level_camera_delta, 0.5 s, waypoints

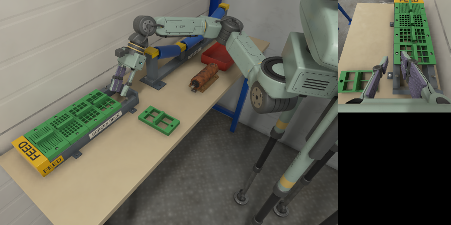R -181 552 672, -39 77 -50, -80 -1 61, 32. Base. Camera 682, 0 71 71, 100 -1 0

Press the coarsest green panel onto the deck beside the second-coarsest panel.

R668538489502497497500 B500500500
